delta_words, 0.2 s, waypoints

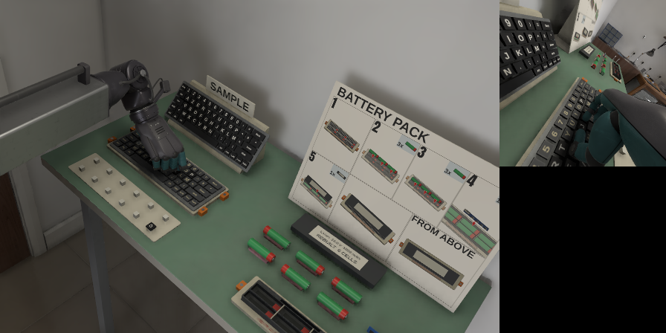R -89 810 861, 4 100 5, 72 1 -70, 2, tips 18 31 104, 18 63 104, 7 33 76, -8 29 69, -17 31 61. Base. Camera 811, 8 67 74, 99 -12 0

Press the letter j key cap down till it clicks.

R right 0 open 1t500500500i500502501m500500501r500500499l501500500 B500500500
